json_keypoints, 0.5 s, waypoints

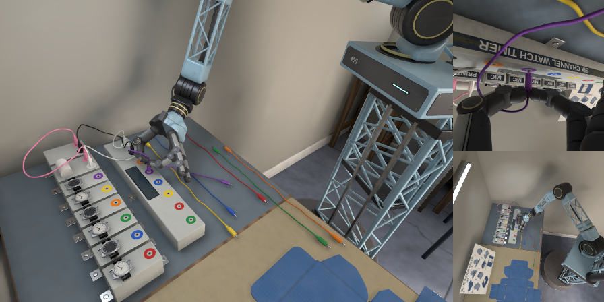R 815 40 81, 52 66 -54, -79 61 -1, 2, tips 0 -14 158, 30 124 157, 0 11 160, -30 124 157. Base. Camera 756 662 612, -22 -76 -61, -97 21 9
{"arm": {"points": [752.1, -39.9, 145.1, 823.3, 33.3, 81.1, 806.1, 46.5, 80.8], "thumb": [0.0, -14.1, 157.7], "index": [30.3, 124.4, 157.1], "middle": [0.0, 10.8, 159.7], "ring": [-30.3, 124.3, 157.1]}, "base": [0.0, 0.0, 0.000]}

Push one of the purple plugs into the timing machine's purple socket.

{"arm": {"points": [752.1, -39.7, 127.2, 822.7, 33.8, 63.0, 806.5, 46.3, 62.7], "thumb": [0.0, 6.9, 143.7], "index": [30.3, 109.6, 168.9], "middle": [0.0, -21.2, 135.7], "ring": [-30.3, 109.6, 168.8]}, "base": [-0.2, 0.0, 0.000]}
